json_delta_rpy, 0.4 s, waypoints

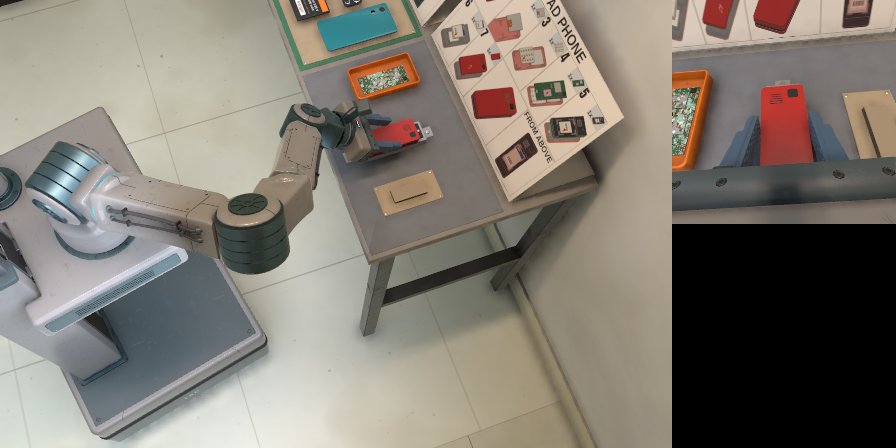R 634 -123 50, 78 -18 -60, -21 -98 1, 49. Base. Camera 158 -659 1397, 20 30 -93, 85 -52 1

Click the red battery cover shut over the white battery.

{"arm": {"position": {"x": 0.8, "y": -0.4, "z": -7.7}, "rotation": {"roll": 0.1, "pitch": 0.3, "yaw": 0.0}, "grip": 0.36}, "base": {"forward": -0.1, "left": 0.0, "turn_left": 0.0}}
